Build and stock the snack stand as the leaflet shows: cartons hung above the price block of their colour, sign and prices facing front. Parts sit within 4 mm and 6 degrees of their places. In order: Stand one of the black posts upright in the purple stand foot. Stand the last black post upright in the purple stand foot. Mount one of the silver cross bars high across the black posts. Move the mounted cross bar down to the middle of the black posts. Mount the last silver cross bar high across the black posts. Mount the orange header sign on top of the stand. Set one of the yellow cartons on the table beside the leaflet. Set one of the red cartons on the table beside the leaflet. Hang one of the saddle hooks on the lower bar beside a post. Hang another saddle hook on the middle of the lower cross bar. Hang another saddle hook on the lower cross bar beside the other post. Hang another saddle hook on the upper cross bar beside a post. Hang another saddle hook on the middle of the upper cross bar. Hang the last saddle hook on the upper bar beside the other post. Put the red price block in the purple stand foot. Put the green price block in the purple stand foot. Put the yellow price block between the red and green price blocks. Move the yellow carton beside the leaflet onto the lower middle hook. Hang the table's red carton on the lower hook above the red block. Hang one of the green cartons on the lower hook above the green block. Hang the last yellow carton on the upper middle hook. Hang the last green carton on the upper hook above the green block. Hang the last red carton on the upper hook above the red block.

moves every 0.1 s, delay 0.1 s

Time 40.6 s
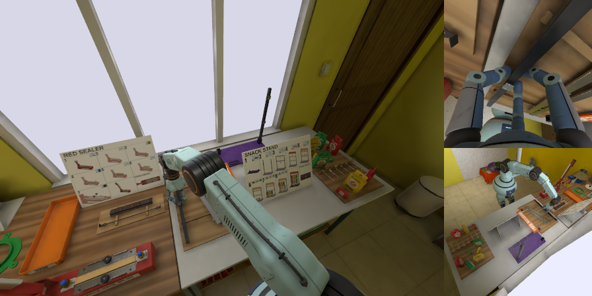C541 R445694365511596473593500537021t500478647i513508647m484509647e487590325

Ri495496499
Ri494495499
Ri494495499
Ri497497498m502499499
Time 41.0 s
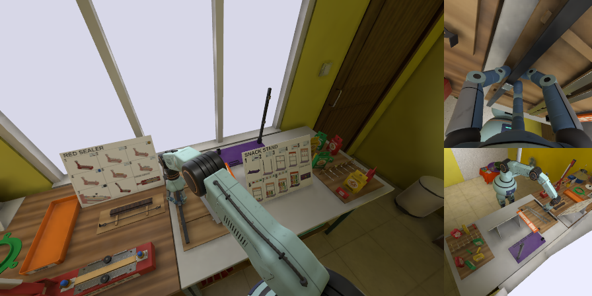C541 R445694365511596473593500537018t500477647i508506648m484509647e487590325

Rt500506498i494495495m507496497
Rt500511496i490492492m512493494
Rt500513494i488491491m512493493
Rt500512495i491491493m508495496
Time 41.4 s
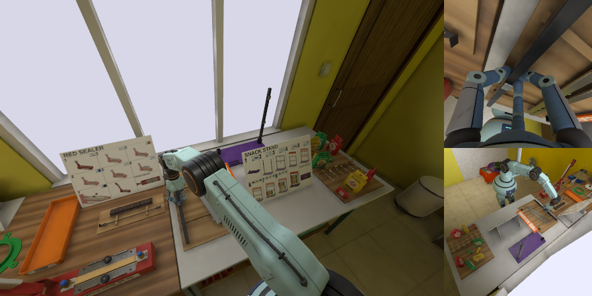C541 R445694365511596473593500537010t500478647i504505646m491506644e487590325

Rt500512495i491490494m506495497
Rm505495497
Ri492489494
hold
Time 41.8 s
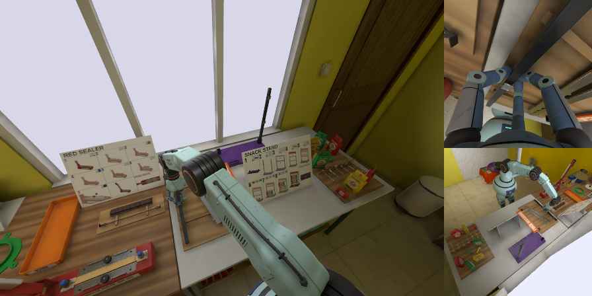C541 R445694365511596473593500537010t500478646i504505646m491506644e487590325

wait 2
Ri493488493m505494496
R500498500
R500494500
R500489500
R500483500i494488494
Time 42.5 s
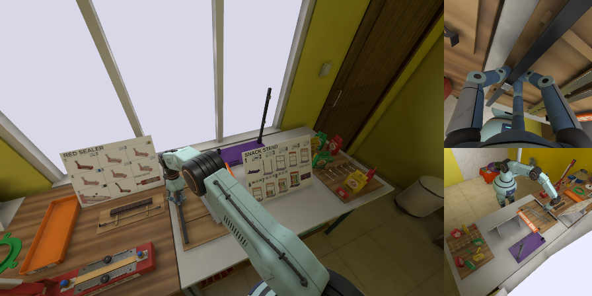C541 R445693365511596473593500537009t500478647i504505646m491505644e487590325

R500479500
R500479500
R500482500i495488494m504495497
R500487500
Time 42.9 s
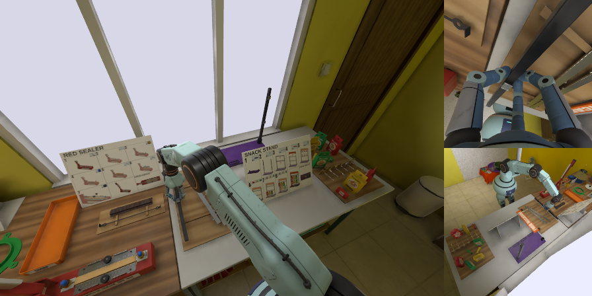C541 R445685365511596473593500537009t500478647i504505646m491505644e488584324

R500491500
R500496500499500500500
hold
hold
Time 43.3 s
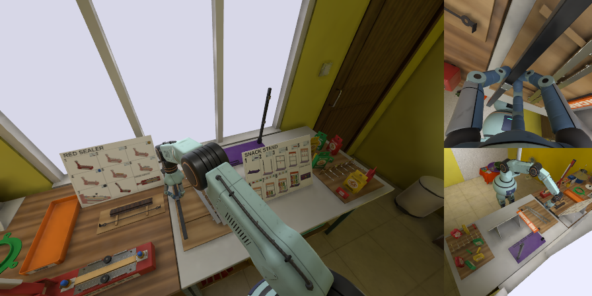C541 R445681365511596473593500537009t500478647i504504646m491505644e488581323

hold
R500495506503500502500t500513494i496488494m503494497
R499488514506500504500
R499477529512499508500
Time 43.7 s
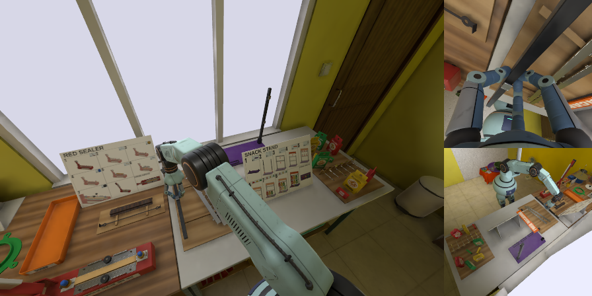C541 R445681366510596474593500537009t500478647i504504646m491505644e489580323

R499468542518499511500
R500462549522499513500
R500461551524499514500
R501462551525499514500
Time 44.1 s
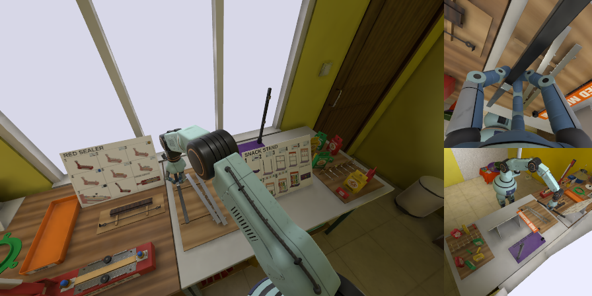C541 R444669382496600497592505538009t500477647i505504645m491504643e495568323

R503463550525498513500t500514494i496489496m502495498
R506462551526498513500
R508462550526499512500
R513462549527499511500
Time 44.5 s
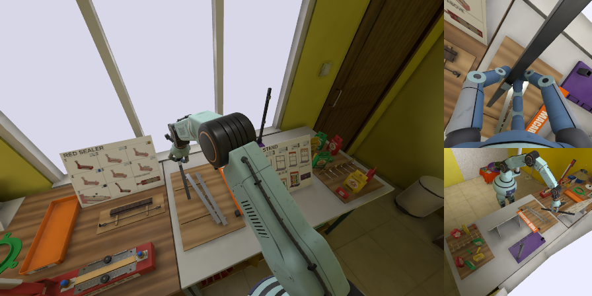C541 R445653406476591533590508543010t500477647i505504646m491504644e503556321

R516463547528499510500
R522464544528500508500
R527465542529500507500
R532468536529500505500
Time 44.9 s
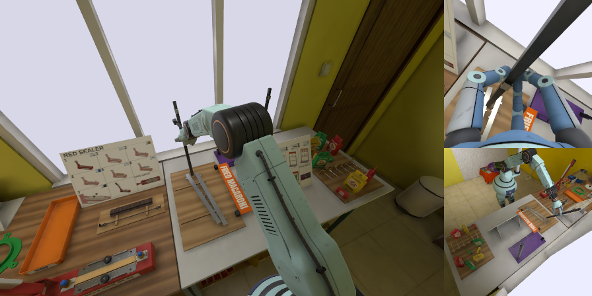C541 R452637427464567565589503546010t500477647i504504646m491504644e510550321

R539472532529500502500
R545477526528501500500t500515493m502494498
R547484520526501499500
R547499513522501497500
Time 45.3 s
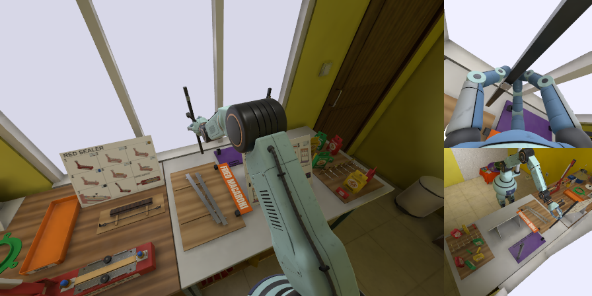C541 R467623442462534586589487545010t500477647i504504646m491504644e518549324

R544514507518502495500
R530524503511501496500
R513527501
R503521499
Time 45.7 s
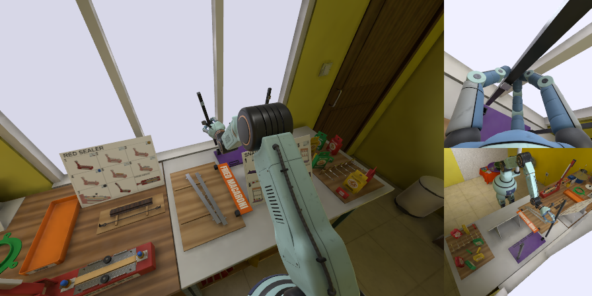C541 R485627445464513592588471538010t500477647i504504646m490504644e523555330

R501511499500501500500
R500503500
R500501500
hold
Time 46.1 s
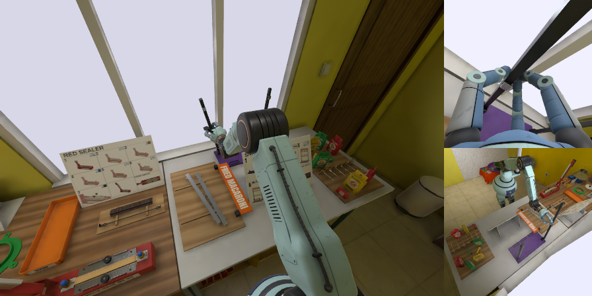C541 R486633445465512593588471537010t500477647i504504646m490504644e523559332

hold
hold
R501503498501500498500
R502506496502500497500
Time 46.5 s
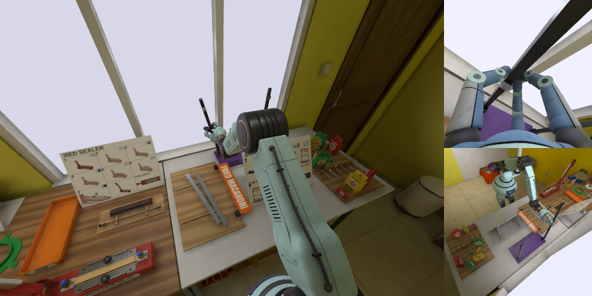C541 R486633445465512593588470537010t500477647i504504646m490504644e523559332

R501508496
R500507498
R499504498
R499502497
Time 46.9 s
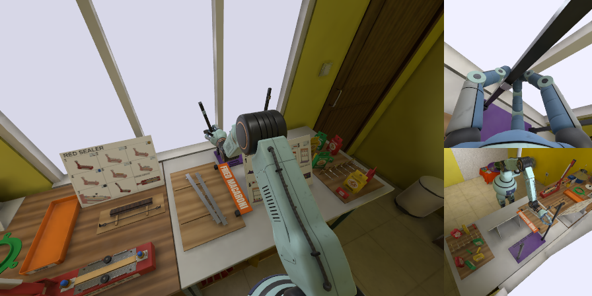C541 R486636444465512593587468537010t500477647i504504646m490504644e523561333

R499500496500500499500
R499500496
R500499499499500501500
R502498502497501503500
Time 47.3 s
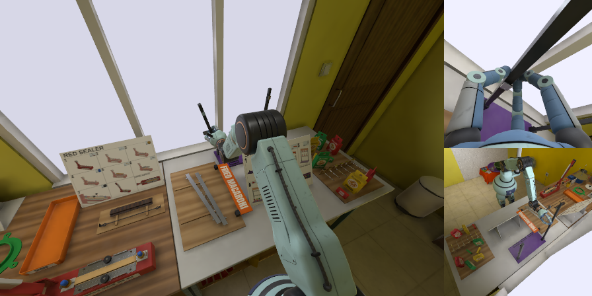C541 R486637442465512593587467537010t500477647i504504646m490504644e523560333

R506496506495501504500
R509496510493500505500
R510496513492500506500
R511497513492500506500
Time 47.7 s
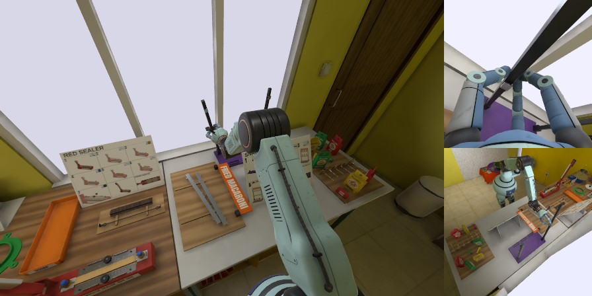C541 R489635446465518592589476539010t500477647i504504646m490504644e524559332

R510498512493500505500
R510499512493500505500
R509500512494500504500
R508501511495500504500
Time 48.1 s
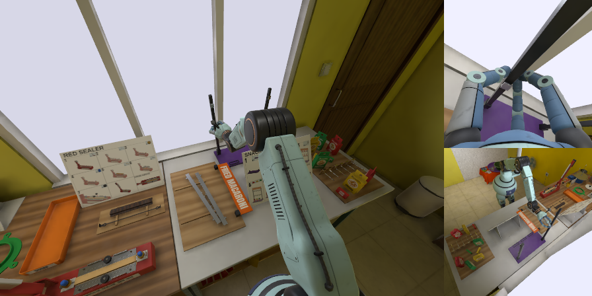C541 R493635451463524590591487541010t500477647i504504646m490504644e528559333

R508503511495500504500
R507503510495500503500
R506503509496500503500
R506503507
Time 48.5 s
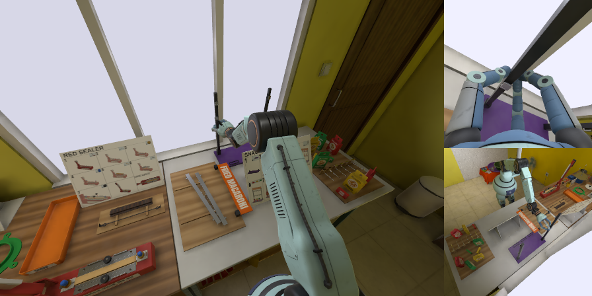C541 R496636456462529588591495541010t500477647i504504646m490504644e530562335

R504502504499500501500
hold
hold
hold
R500505500
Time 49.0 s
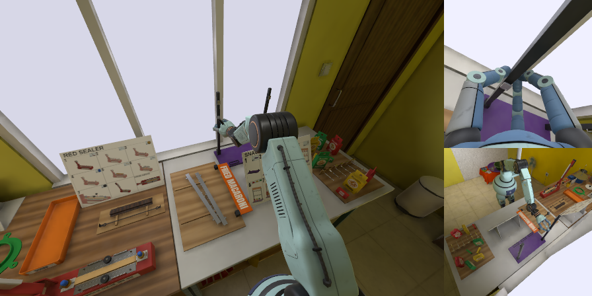C541 R497637457461530587591497541010t500478647i504504646m490504644e532563336

R500510500
R500512500
R500511500
R500508500
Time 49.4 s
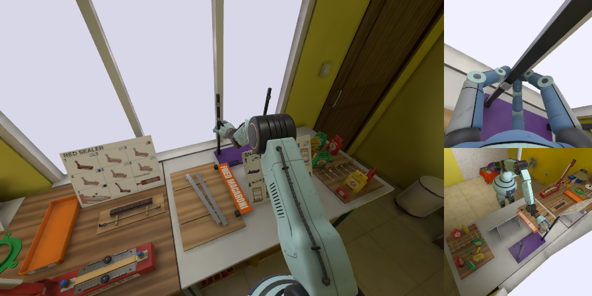C541 R497641457462530587591497541010t500478647i504504646m490504644e531566337

R500505500
R499503502499500500500
R499501503498500499500
R499500502
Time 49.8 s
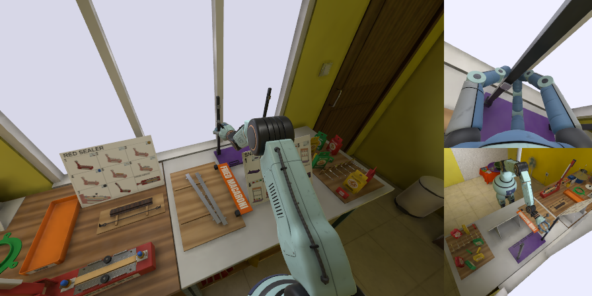C541 R497644458461530587591497541010t500478647i504504646m490504644e531568338

R500499501
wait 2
Rt500511495i498492497m502495498
Rt500504498i499497499m501498499
Rt500499500i501501500m499501500
Rt500497500i503502500m497502500
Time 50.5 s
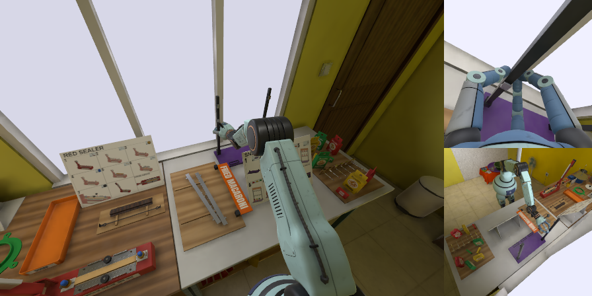C541 R497644459462532587591497541010t500477647i504504646m490504644e531568338

Rt500496500i505502500m495502500
Rt500491499i520509500m488507501
Rt500494500i518508501m490507502
R500501500t500499500i513506501m492506502
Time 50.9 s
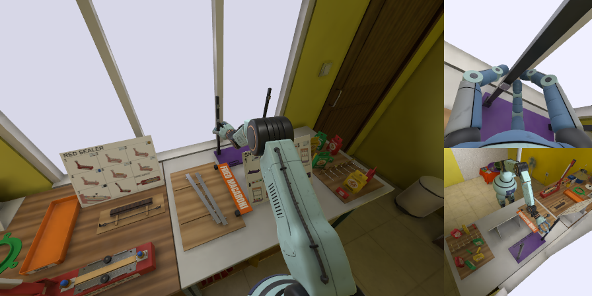C541 R497644459462531587591497541023t500471647i510508646m485507644e531568338

Rt500505500
hold
hold
hold
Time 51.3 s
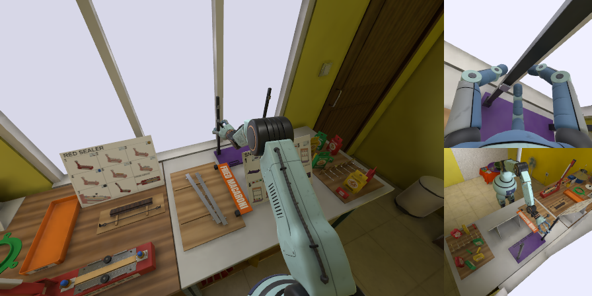C541 R497644459462531587591497541037t500472646i523514647m477513646e531568338

R500499499
R501498497
R503495493
R507490485
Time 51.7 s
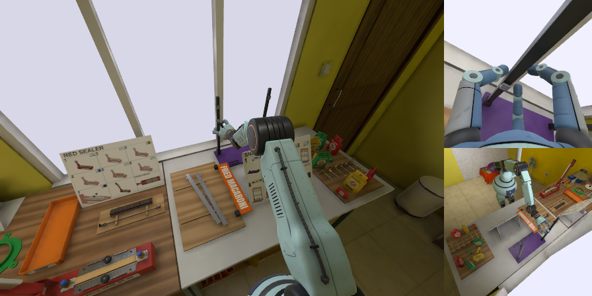C541 R497643458462531587591497541037t500473646i523514647m477513646e531567338

R509485477499499497500
R508491472498497489500
R505501471498495480500
R498511476499492473500
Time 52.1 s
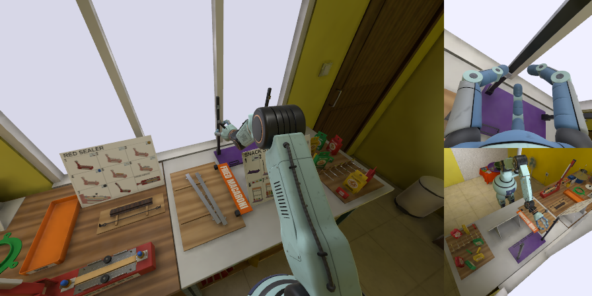C541 R501639448463537585589488544037t500473646i523514647m477513646e533557333

R491517482500489470500
R488519486500487469500
R487520487499486469500
R487519487499484470500
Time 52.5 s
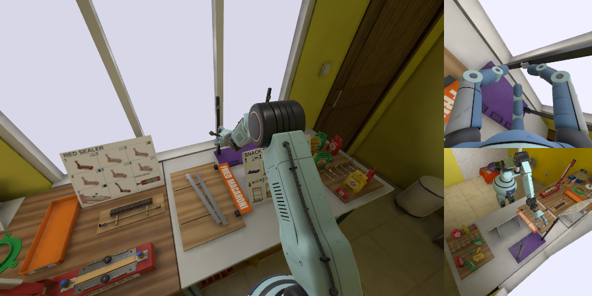C541 R497647440469552580567452557037t500473646i523514647m477513646e530553330

R486519486499482471500
R486518485499482472500
R486517484498481473500
R486516482497479473500
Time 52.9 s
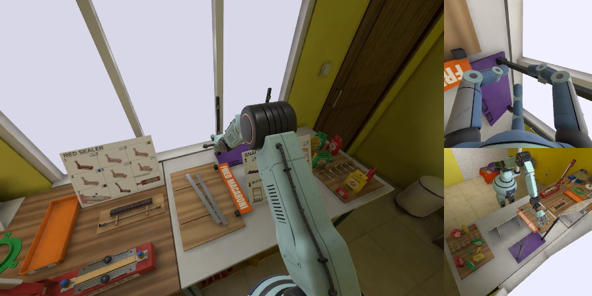C541 R491656433474565571524433570037t500473646i523514647m477513646e525553329

R486515482497478474500
R486514480497477475500
R486513479497476476500
R486512478496475478500
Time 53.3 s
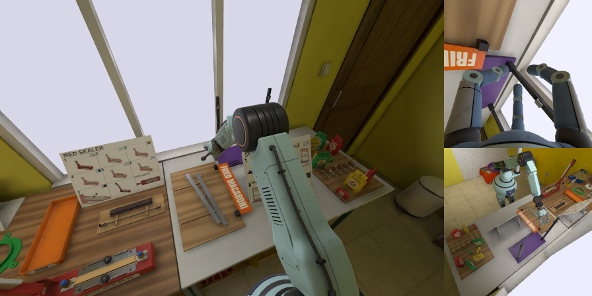C541 R486662425479577560473436572037t500473646i523514647m477513646e520554328

R486511477495474479500
R485510475495473480500
R486508475495472481500
R487507474495472482500
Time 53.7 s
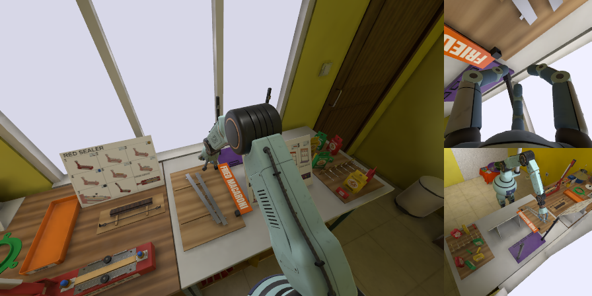C541 R480667414483586547430456556037t500473646i523514647m477513646e516554326

R488506473494471483500
R488506472493470484500
R488505472493470485500
R489504471493470487500
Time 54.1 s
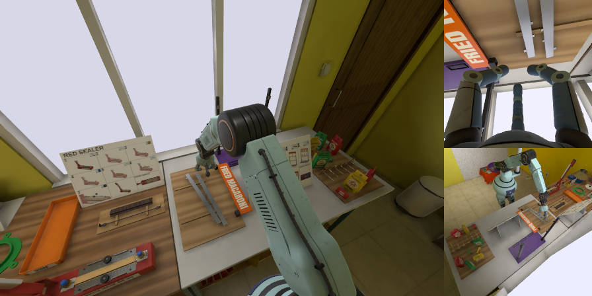C541 R475670402488594533405480522037t500473646i523514647m477513646e512553324

R490504470492469488500
R491505468491469489500
R492506468490469490500
R493511466489469491500
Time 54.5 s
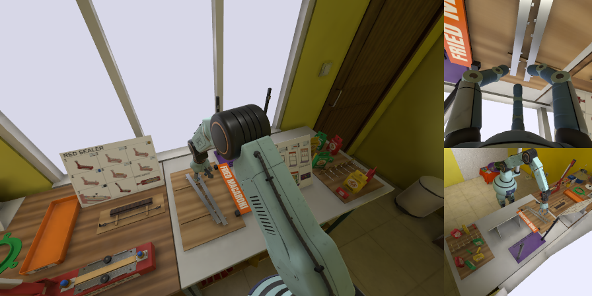C541 R471672388493598517403497478037t500473646i523514647m477513646e508552321

R495517467489472492500
R498527475491480495500
R500533484493488497500
R501528492
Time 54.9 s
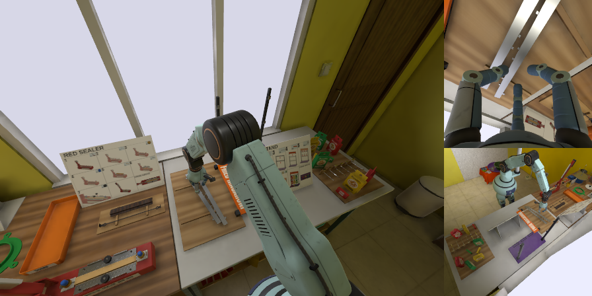C541 R469681375499600502416500445037t500473646i523514647m477513646e504556322

R500516498499499499500
R500506500
R500502500
hold
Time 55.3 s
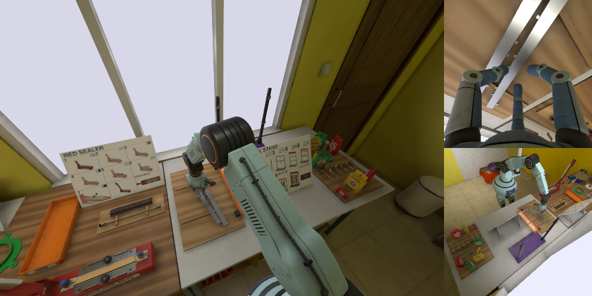C541 R470687374501600500418500443037t500473646i523514647m477513646e502561324

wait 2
R500501500
R500504500
R500510499
R499514498
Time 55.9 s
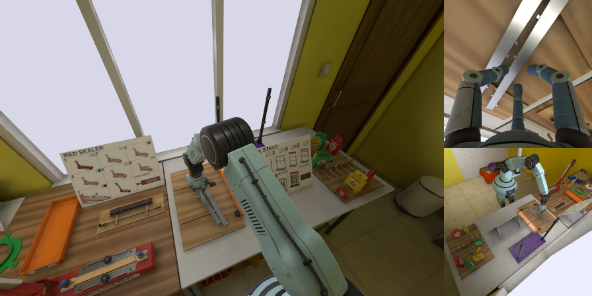C541 R469688374500600500418500443037t500473646i523514647m477513646e502562324

R499516498
R499515499
R500511499
R500506499
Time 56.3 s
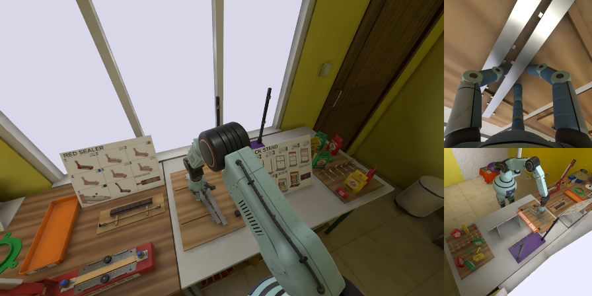C541 R469695373501600499418500443037t500473646i523514647m477513646e501566326

hold
R500501500
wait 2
Rt500504500i495497500m504498500
hold
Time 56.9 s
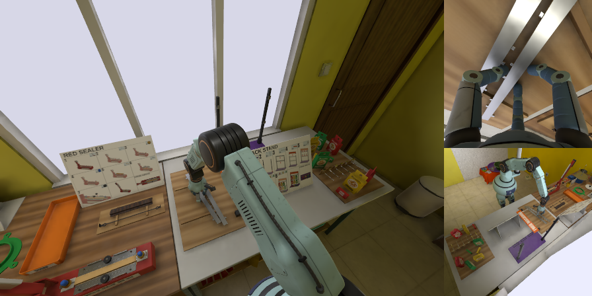C541 R469696373500600500418500443037t500473646i523513647m477513646e500567326

Rt500505500
Rt500498500i495497500m504498500
Ri495497500
Ri495496499m499500500
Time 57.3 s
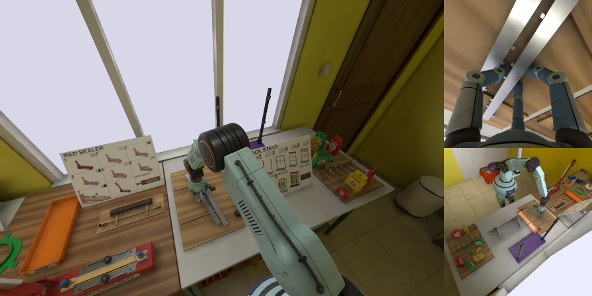C541 R469696373500600500418500443029t500475647i518511647m481511646e500567326

Ri494496499
Ri495496499
Ri495497500
Ri495496500
